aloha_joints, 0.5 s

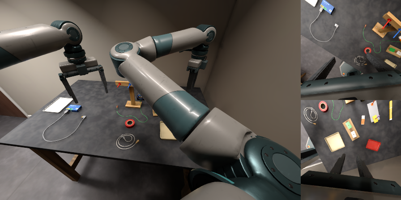R joints 101 -7 77 112 74 99 53, 422 -544 1106, -1 1 -100, 33 -94 -1, 46. L joints 107 1 -91 68 106 -96 67, 646 -81 1124, 0 0 -100, 0 -100 0, 128. Torso joints 703. Base. Camera 126 -53 1440, 63 -46 -62, -59 -81 0
[1.865, 0.022, -1.586, 1.181, 1.843, -1.672, 1.172, 1.00, 1.762, -0.121, 1.342, 1.960, 1.287, 1.732, 0.920, 0.36, 0.703, 0.000, 0.000, 0.000]

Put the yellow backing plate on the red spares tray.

[1.865, 0.022, -1.586, 1.182, 1.844, -1.673, 1.173, 1.00, 1.684, -0.050, 1.450, 1.571, 1.463, 1.692, 1.000, 0.36, 0.703, 0.000, 0.000, 0.001]
